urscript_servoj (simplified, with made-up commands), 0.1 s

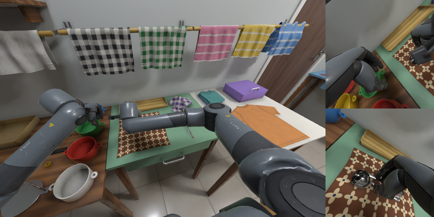R joints 68 34 -77 97 37 -83 96, 616 1 814, -1 2 -100, 97 -26 -2, 18, tips 17 30 123, 25 64 125, 6 64 124, -13 40 66. L joints 36 48 -29 117 41 -85 40, 601 173 915, 1 0 -100, -98 18 -1, 34, tips 16 -22 123, 26 -72 125, 6 -72 125, -13 -40 67. Torso joints 556. Base. Head -17 40. Camera 131 -25 1321, 73 -23 -64, -30 -95 0
right: servoj([1.1796, 0.6005, -1.3399, 1.6971, 0.6509, -1.4480, 1.6809])
right: rq_move(208)
right: set_thumb([0.017, 0.030, 0.123])
right: set_index([0.025, 0.064, 0.125])
right: set_middle([0.006, 0.064, 0.124])
right: set_ring([-0.013, 0.040, 0.066])
left: servoj([0.6274, 0.8456, -0.4977, 2.0403, 0.7163, -1.4787, 0.6976])
left: rq_move(165)
left: set_thumb([0.016, -0.022, 0.123])
left: set_index([0.026, -0.072, 0.125])
left: set_middle([0.006, -0.072, 0.125])
left: set_ring([-0.013, -0.040, 0.067])
set_torso([0.556])
set_base([0.000, 0.000, 0.0000])
set_head([-0.3017, 0.6987])

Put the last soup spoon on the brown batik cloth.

right: servoj([1.1839, 0.6032, -1.3337, 1.7023, 0.6567, -1.4549, 1.6776])
right: set_middle([0.006, 0.063, 0.124])
left: set_thumb([0.017, -0.021, 0.123])
set_base([0.000, 0.000, -0.0002])
